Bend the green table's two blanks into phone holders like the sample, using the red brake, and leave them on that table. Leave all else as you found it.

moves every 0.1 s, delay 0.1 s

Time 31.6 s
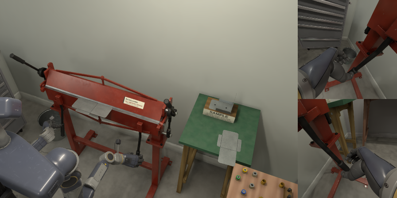C544 R487846489521569569595503468040t515519625i521574625m504575625r487575622l472577609e427804388 L352839542535567565589497455040t515481624i521426626m504425625r488425622l472423609e325804426

R506516515e527498514 L512527515
R503510510 L511523517
R502504504 L508516513499500500500
L505509508e499498516
L502504503
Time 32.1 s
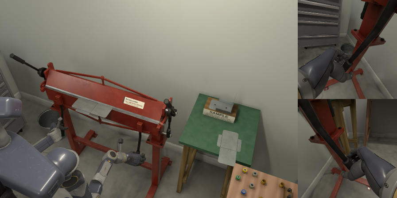C544 R489851494521569569595502468040t515519625i521574625m504575625r487575622l472577609e435803392 L358851550536570562588497453040t515481624i521426626m504425625r488425622l472423609e326803437

L499500501
hold
hold
R501503502t500506499i500497500m500496500r500495500l500497500 L501503502t500497500i500505500m500504500r500504500l500504500
R502506506t500507499i500496500m500495500r500494500l500496500 L503506505t500496500m500505500r500505500
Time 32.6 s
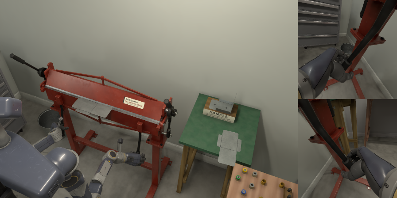C544 R489852494521569569595503468038t515521625i521573625m504574625r487574622l472576609e436803392 L358851551535570562588497453038t515480624i521427626m504426625r488426622l472424609e326803439

R502507507m500495500r500494500l500496500 L504507506t500496500i500506500m500505500r500505500l500505500
R502506506t500503500i500497500m500495500r500494500l500495500 L504506506t500497500i500506500m500505500r500505500l500505500
R501503504t499503500i500497500m500495500r500494500l500495500 L502503503t500497500i500506500m500505500r500505500l500505500
Ri500497500m500495500r500494500l500495500 Lt500497500i500506500m500505500r500505500l500505500
Rt500503500i500497500m500495500r500494500l500495500 Lt500497500i500506500m500505500r500505500l500506500
